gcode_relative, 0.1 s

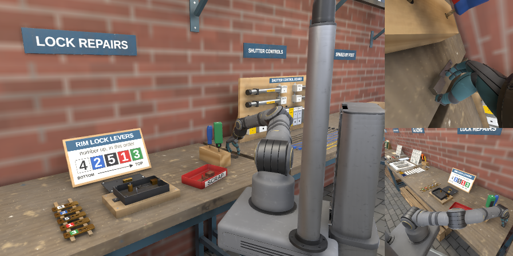R 384 -556 917, -12 -32 -94, 93 -36 0, 50, tips 13 8 105, 20 70 105, 5 71 106. Base. Camera -94 805 1352, 47 -86 -20, -88 -47 -3

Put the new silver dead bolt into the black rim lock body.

G91 G1 X-0.1 Y0.1 Z-3.2 A0.0 B0.0 C0.0 S48.7
M100 (middle) 0.0 -1.1 0.0
